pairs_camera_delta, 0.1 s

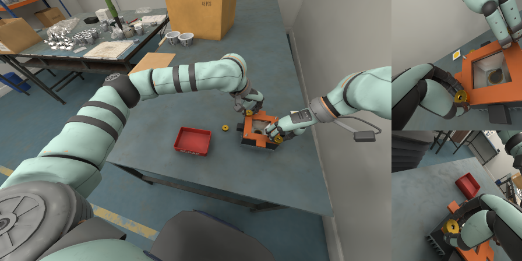R 262 26 410, 11 56 82, -99 -4 16, 19, tips 12 24 104, 18 57 105, 3 55 105. L 196 -66 479, 10 56 82, -95 30 -9, 20, tips 12 -24 104, 18 -56 105, 3 -56 105. Base. Camera 465, -11 -56 -82

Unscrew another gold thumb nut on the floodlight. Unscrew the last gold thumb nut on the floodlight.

R: position x=+0 y=+0 z=+0 rotation rx=-2.6 ry=-13.5 rz=-19.1 grip=-15 thumb thumb_x=+1 thumb_y=+10 thumb_z=-3 index index_x=-1 index_y=-7 index_z=-2 middle middle_x=+0 middle_y=-3 middle_z=-1 | L: position x=+1 y=-1 z=+1 rotation rx=-2.6 ry=-12.7 rz=-19.6 grip=-15 thumb thumb_x=+1 thumb_y=-10 thumb_z=-3 index index_x=-1 index_y=+7 index_z=-2 middle middle_x=+0 middle_y=+3 middle_z=-1 | base forward=+0 left=+0 turn_left=+0.0
